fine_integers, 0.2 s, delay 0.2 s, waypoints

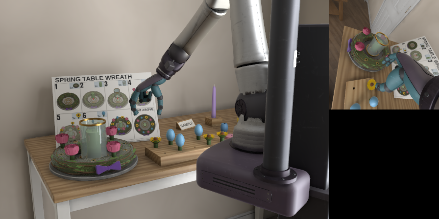R 500 -46 975, 0 0 -100, 81 58 0, 66, tips 15 6 124, 24 87 126, 6 87 126, -10 40 66, -21 39 59. Base. Camera -348 844 1273, 64 -74 -23, -76 -65 -1
49951,-4568,97461,-14389,-27907,-62,6596,1536,613,12383,2403,8736,12561,598,8683,12559,-1001,4032,6588,-2113,3938,5945,0,0,0

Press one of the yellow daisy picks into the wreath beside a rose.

48836,-7761,90606,-14910,-27610,-12,6620,1543,622,12385,2402,8807,12520,598,8772,12519,-1009,3956,6537,-2155,3933,5951,-70,-33,-2
